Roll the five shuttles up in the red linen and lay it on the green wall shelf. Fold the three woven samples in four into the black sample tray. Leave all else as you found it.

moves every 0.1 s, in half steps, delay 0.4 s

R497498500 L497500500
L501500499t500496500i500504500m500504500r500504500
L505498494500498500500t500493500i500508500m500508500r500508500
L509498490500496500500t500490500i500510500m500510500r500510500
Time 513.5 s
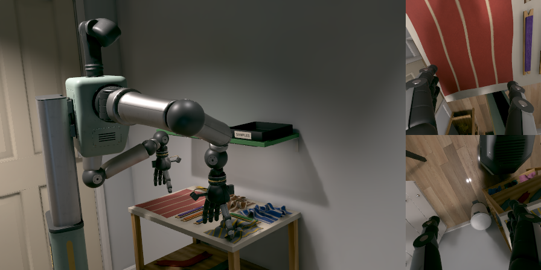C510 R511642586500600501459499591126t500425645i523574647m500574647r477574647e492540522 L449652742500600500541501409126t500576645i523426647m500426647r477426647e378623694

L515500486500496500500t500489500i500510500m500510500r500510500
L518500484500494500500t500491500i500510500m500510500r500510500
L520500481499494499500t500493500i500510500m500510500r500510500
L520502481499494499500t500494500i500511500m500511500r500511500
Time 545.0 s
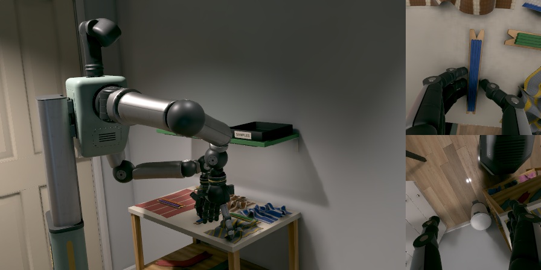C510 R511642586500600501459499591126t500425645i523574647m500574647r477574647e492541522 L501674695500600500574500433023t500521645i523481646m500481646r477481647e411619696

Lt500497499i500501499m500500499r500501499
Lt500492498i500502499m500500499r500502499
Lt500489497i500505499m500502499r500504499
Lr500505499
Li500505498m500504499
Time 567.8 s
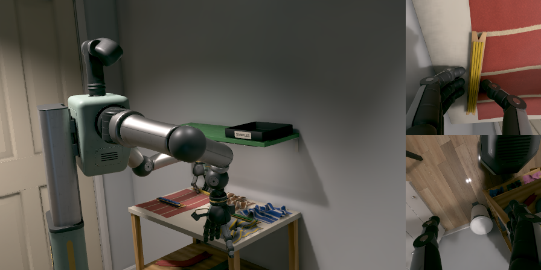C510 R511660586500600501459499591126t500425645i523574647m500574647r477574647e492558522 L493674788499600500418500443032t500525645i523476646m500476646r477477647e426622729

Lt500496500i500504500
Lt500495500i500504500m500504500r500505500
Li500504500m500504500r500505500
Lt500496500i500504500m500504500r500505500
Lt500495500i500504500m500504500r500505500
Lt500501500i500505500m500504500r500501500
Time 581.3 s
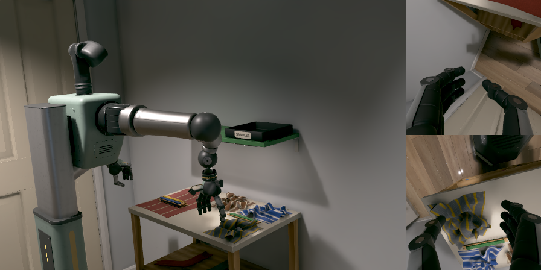C510 R507657656505600507448496585100t500439646i523557647m500557647r477557647e504558583 L392655784525585547460553425032t500526644i523476647m500477646r477476647e328634689

R518492519510524493500t500509500i500489500m500489500r500489500
R518492522510524493500t500510500i500489500m500489500r500489500
R516494521508526494500t500510500i500488500m500488500r500488500
R516494521508524494500t500510500i500488500m500488500r500488500
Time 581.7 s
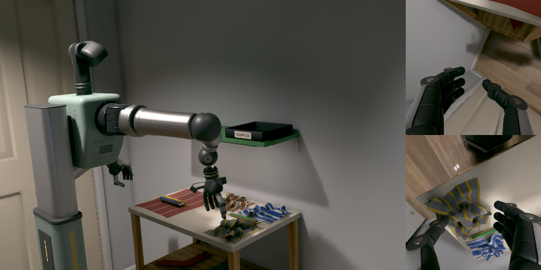C510 R511655660512599512465493593080t500446645i523543646m500543646r477543646e504557583 L392655784525585547460553425032t500526644i523476647m500477646r477476647e328634689

R518496519510524493500t500510500i500494500m500494500r500494500
R518498519511524494500t500510500i500495500m500495500r500495500
R518498519514522494500t500511500i500496500m500496500r500496500
R518498519515520495500t500512500i500497500m500497500r500497500
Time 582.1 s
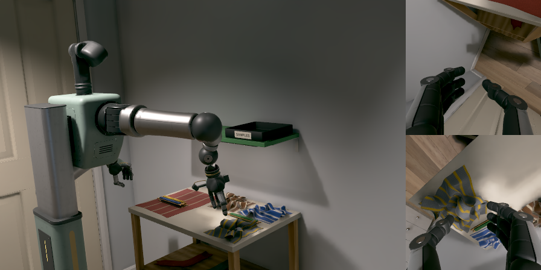C510 R516654665519597515482488598056t500456645i523530647m500530647r477530647e505558585 L392655784525585547460553425032t500526644i523476647m500477646r477476647e328634689

R518498519517520497500t500503499i500498500m500498500r500498500
R518498519518522495500t500511497i500493499m500493499r500493499
R518498519517522494500t500503500i500499500m500499500r500499500
R516498521515520495500t500503500i500499500m500499500r500499500
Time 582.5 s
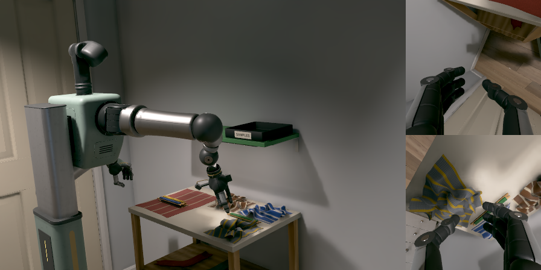C510 R521654669526594521499479598039t500468645i523525646m500525646r477525646e505559585 L392655784525585547460553425032t500526644i523476647m500477646r477476647e328634689

R516498521515520495500i500503500m500503500r500503500
R518500519515520495500
R518500519518520495500
R516498521518520495500e502500504
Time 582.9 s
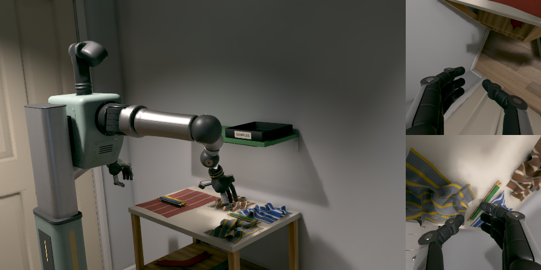C510 R525654674533590528514467593030t500474644i523522646m500522646r477522646e505560584 L392655784525585547460553425032t500526644i523476647m500477646r477476647e328634689

R518500519515522495500
R518498522515522495500
R516502521517520497500
R516500521518520495500
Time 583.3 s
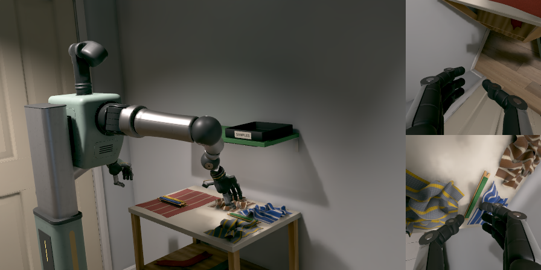C510 R530655678540585533527455585032t500474644i523524646m500524646r477524646e505561585 L392655784525585547460553425032t500526644i523476647m500477646r477476647e328634689

R515500516515518495500
R513498515513516495500
R509498511508510497500
R503498508504506498500
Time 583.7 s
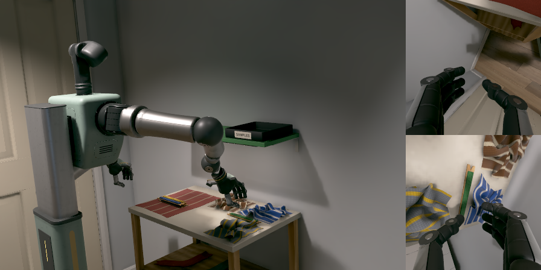C510 R534655683548580536538444573033t500474644i523524646m500524646r477524646e506562587 L392655785525585547460553425032t500526644i523476647m500477646r477476647e328634689

R500498506
R499498501501502499500
hold
hold
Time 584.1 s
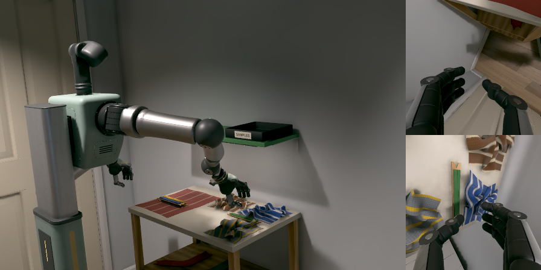C510 R537655685553577536544439566033t500474644i523524646m500524646r477524646e507564589 L392655784525585547460553425032t500526644i523476647m500477646r477476647e328634689

hold
hold
R497496500
R496496502
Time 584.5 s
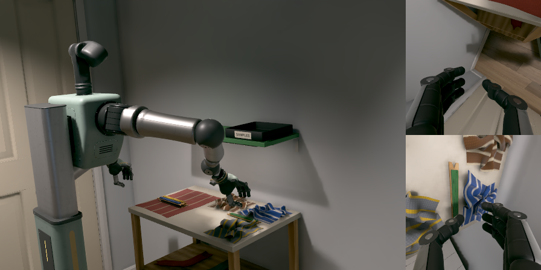C510 R537655685554576536544438565033t500474644i523524646m500524646r477524646e507564589 L392655784525585547460553425032t500526644i523476647m500477646r477476647e328634689

R496496502
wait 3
R497498500e496514493
Re491524486
Re491522489
Re491522489
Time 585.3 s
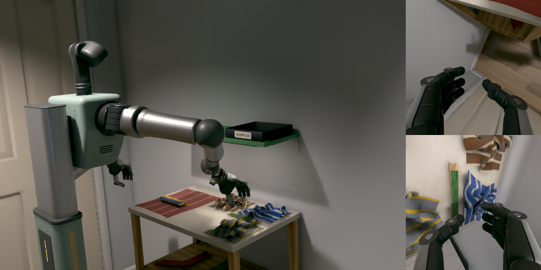C510 R537655686554576536544438565033t500474644i523524646m500524646r477524646e507564589 L392655784525585547460553425032t500526644i523476647m500477646r477476647e328634689

Re488528489
R496498502e490526490
Re490524493
Re490524490
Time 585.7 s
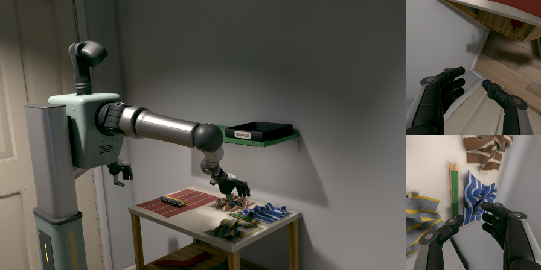C510 R537655685554576536544438565033t500474644i523524646m500524646r477524646e505569587 L392655784525585547460553425032t500526644i523476647m500477646r477476647e328634689

Re488526489
Re487528491
Re486528492
R496498502500498500500e484528493
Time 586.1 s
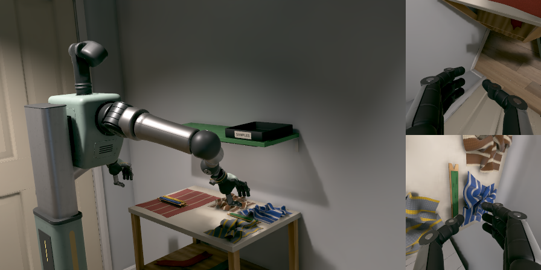C510 R537655686554576536544438565033t500474644i523524646m500524646r477524646e502574585 L392655784525585547460553425032t500526644i523476647m500477646r477476647e328634689

Re483532495
Re481536494
Re480538495
R499498501e477540495
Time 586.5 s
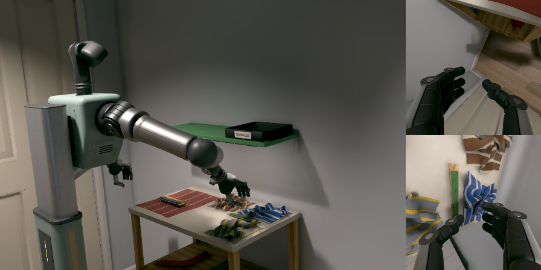C510 R537655685554576536544438565033t500474644i523524646m500524646r477524646e499580583 L392655784525585547460553425032t500526644i523476647m500477646r477476647e328634689

R497498503e473546497
Re469550498
Re466554501
Re462558506
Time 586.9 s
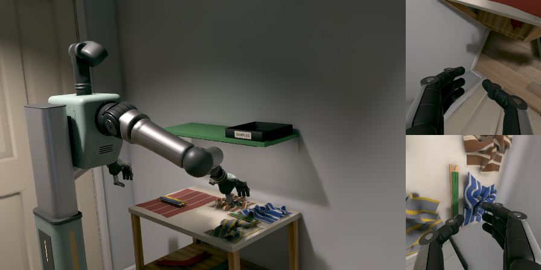C510 R537655686553576536543438565033t500474644i523524646m500524646r477524646e495588582 L392655784525585547460553425032t500526644i523476647m500477646r477476647e328634689

R497498503e458560510
Re454564514
Re450566519
R496496502501500499500e444566525
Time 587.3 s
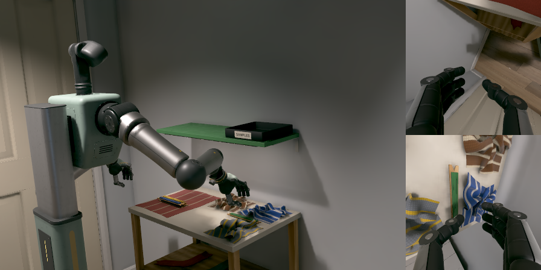C510 R537655686553576536544438565033t500474644i523524646m500524646r477524646e487600582 L392655784525585547460553425032t500526644i523476647m500477646r477476647e328634689

R497496503e442564530
Re442562539
R497496503e442558545
Re441554549
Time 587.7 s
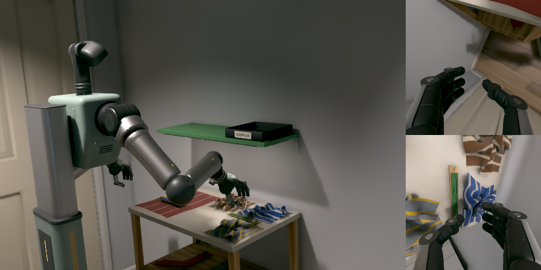C510 R537655686554576536544438565033t500474644i523524646m500524646r477524646e476614586 L392655784525585547460553425032t500526644i523476647m500477646r477476647e328634689

Re444548552
Re463530537
hold
hold
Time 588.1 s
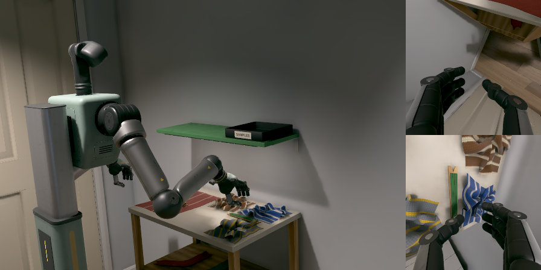C510 R537655686554576537544438565033t500474644i523524646m500524646r477524646e463627595 L392655784525585547460553425032t500526644i523476647m500477646r477476647e328634689

hold
R499496501e489506512
Re469520534
Re455528548
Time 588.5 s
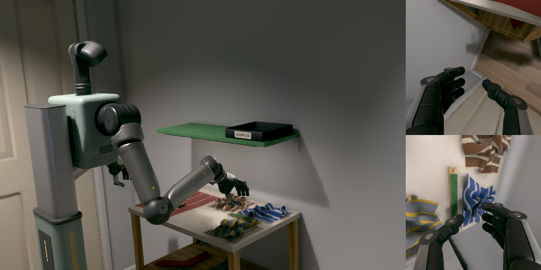C510 R537655685554576536544438565033t500474644i523524646m500524646r477524646e458631599 L392655785525585547460553425032t500526644i523476647m500477646r477476647e328634689

R499498501e452528554
R499496501e454524555
R499496501e455520554
R500496500501500499500e458514551
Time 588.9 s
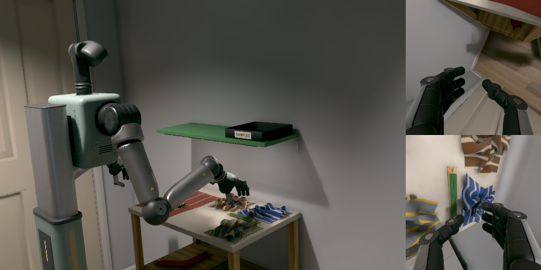C510 R537655686554576536544438565033t500474644i523524646m500524646r477524646e452634606 L392655784525585547460553425032t500526644i523476647m500477646r477476647e328634689

Re461510548
Re474506531
hold
hold
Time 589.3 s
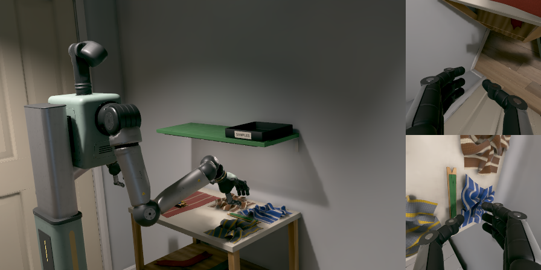C510 R537655686554576536544438565033t500474644i523524646m500524646r477524646e442639618 L392655785525585547460553425032t500526644i523476647m500477646r477476647e328634689

R499498499
hold
hold
R499500499497500503500
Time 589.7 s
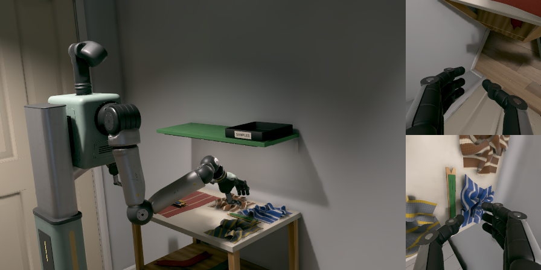C510 R537655686554576537544438565033t500474644i523524646m500524646r477524646e439640623 L392655785525585547460553425032t500526644i523476647m500477646r477476647e328634689

R500502500496500507500
R503506500495502509500
R503508500493504513500
R503510500491504516500
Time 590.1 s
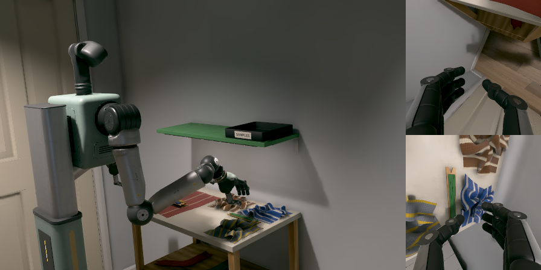C510 R537655686554576536544438565033t500474644i523524646m500524646r477524646e439640624 L392655785525585547460553425032t500526644i523476647m500477646r477476647e328634689

R503510503489504517500
R503512500489504520500
R503512500489504520500
R503512500488504519500
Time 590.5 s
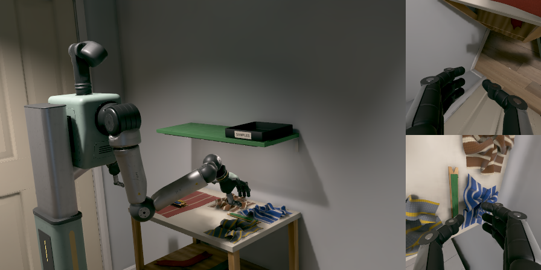C510 R537657686547582532550445567033t500474644i523524646m500524646r477524646e440639639 L392655785525585547460553425032t500526644i523476647m500477646r477476647e328634689

R504512498488504519500
R504512498488504519500
R503512500488504519500
R501508499491504513500
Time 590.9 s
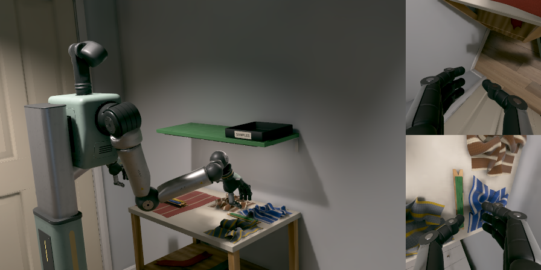C510 R538660686535591524559459569033t500474644i523524646m500524646r477524646e444635653 L392655785525585547460553425032t500526644i523476647m500477646r477476647e328634689

hold
hold
hold
hold
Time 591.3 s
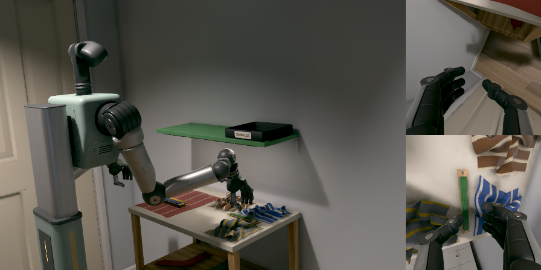C510 R538664686522596515566474570033t500474644i523524646m500524646r477524646e450633657 L392655785525585547460553425032t500526644i523476647m500477646r477476647e328634689

hold
hold
R501500499
hold
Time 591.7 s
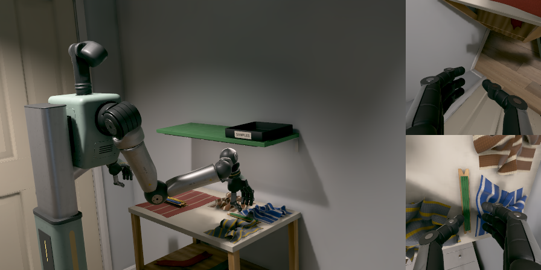C510 R538664686521597514567475570033t500474644i523524646m500524646r477524646e450633657 L392655785525585547460553425032t500526644i523476647m500477646r477476647e328634689

hold
hold
R500504500495502509500
R501510499491502516500
R503512500488502519500
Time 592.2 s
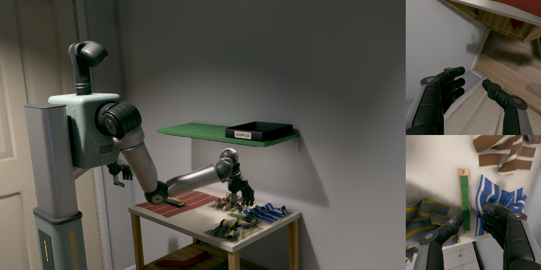C510 R539664686521597514567475570033t500474644i523524646m500524646r477524646e451633656 L392655785525585547460553425032t500526644i523476647m500477646r477476647e328634689

R503512500486504517500
R503510500488504516500
R501510499491502513500
R500506497495502509500
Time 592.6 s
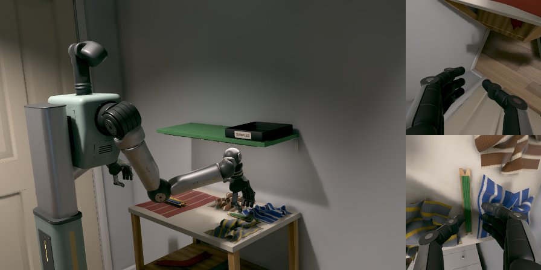C510 R539666686512599508570486570033t500474644i523524646m500524646r477524646e455631658 L392655785525585547460553425032t500526644i523476647m500477646r477476647e328634689

R499502499496502507500
hold
R499498499
hold
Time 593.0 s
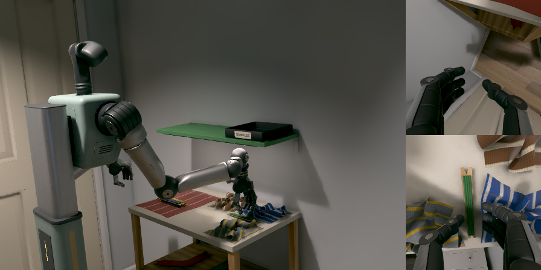C510 R539669686502600501572498569033t500474644i523524646m500524646r477524646e461628659 L392655785525585547460553425032t500526644i523476647m500477646r477476647e328634689

hold
R496500499t500499500
R493502499i500501500m500501500r500501500
R491504497t500505499i500498500m500498500r500498500
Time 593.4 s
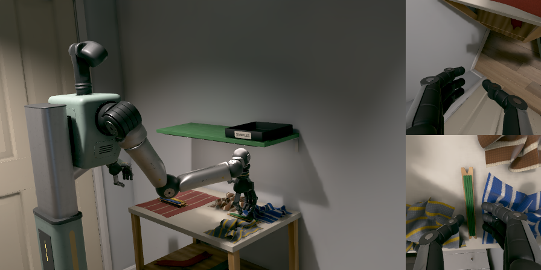C510 R539669686500600500572500569033t500474644i523524646m500524646r477524646e462628659 L392655785525585547460553425032t500526644i523476647m500477646r477476647e328634689

R491506497500502500500t500500501i500499500m500499500r500499500
R493508496t500501500
R494508497500502500500t500510497i500495499m500495499r500495499
R497508497t500501500i500500501m500500501r500500501
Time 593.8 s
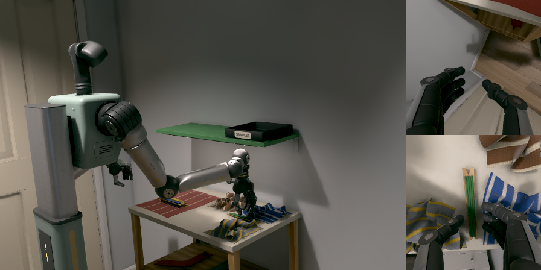C510 R538670685500600500572500569033t500474644i523524646m500524646r477524646e461628659 L392655785525585547460553425032t500526644i523476647m500477646r477476647e328634689

R499510499t500504499i500498500m500498500r500498500
R499510499t500497502i500502501m500502501r500502501
R499510499i500501500m500501500r500501500
R500508500t500497501
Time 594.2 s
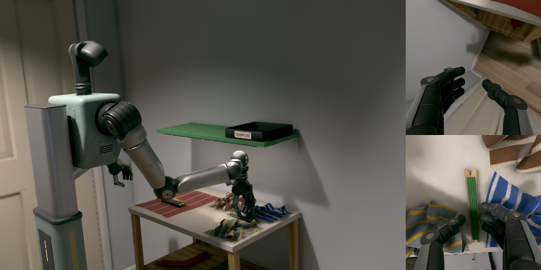C510 R537672685500600500573500568024t500479643i523521646m500521646r477521646e460629657 L392655785525585547460553425032t500526644i523476647m500477646r477476647e328634689

R500506500
R499504499
R499504499
hold
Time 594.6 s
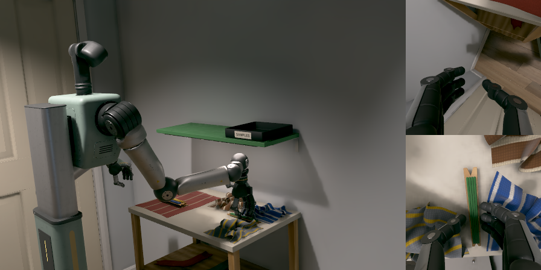C510 R537674685500600500573500568028t500477645i523522647m500522647r477522647e460630656 L392655785525585547460553425032t500526644i523476647m500477646r477476647e328634689

hold
hold
R497500500
R497504500
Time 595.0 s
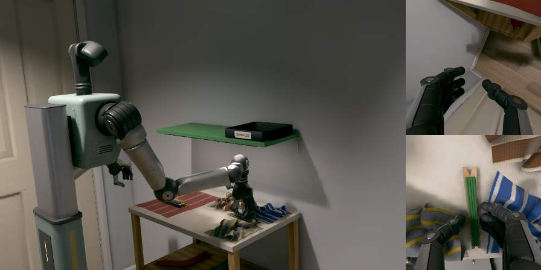C510 R538675685500600500573500568029t500476645i523523646m500523646r477523646e460630655 L392655785525585547460553425032t500526644i523476647m500477646r477476647e328634689

hold
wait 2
Rt500503500i500497500m500497500r500497500
Rt500504500i500495500m500495500r500495500
hold
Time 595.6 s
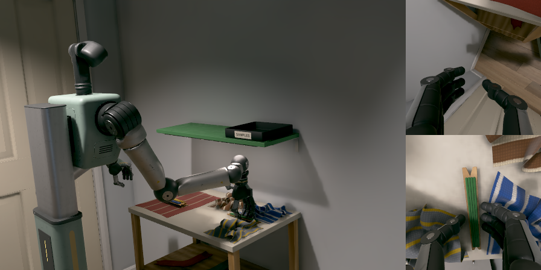C510 R537676685500600500573500568029t500476645i523523646m500523646r477523646e460630655 L392655785525585547460553425032t500526644i523476647m500477646r477476647e328634689

Rt500504500i500495500m500495500r500495500
Rt500504500i500495500m500495500r500495500
Rt500504500i500495500m500495500r500495500
Rt500499500i500495500m500495500r500495500
Rt500504499i500498499m500498499r500498499
Rt500508498i500497499m500497499r500497499
